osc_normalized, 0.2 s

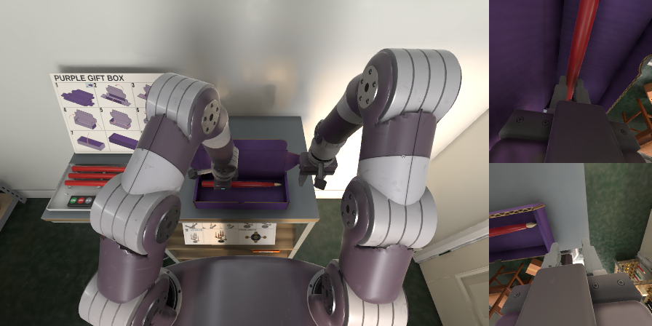R 402 -204 117, 0 1 -100, 0 -100 -1, 40. L 432 80 52, 24 14 -96, -97 1 -24, 17. Base. Head 0 55. Camera 15 -2 771, 57 0 -82, 0 -100 0

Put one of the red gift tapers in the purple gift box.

[0.000, 0.000, 0.000, 0.000, 0.000, 0.000, 0.13, 0.017, 0.002, -0.141, 0.003, -0.001, -0.006, 0.78, 0.000, 0.000, 0.000, 0.000, 0.000]
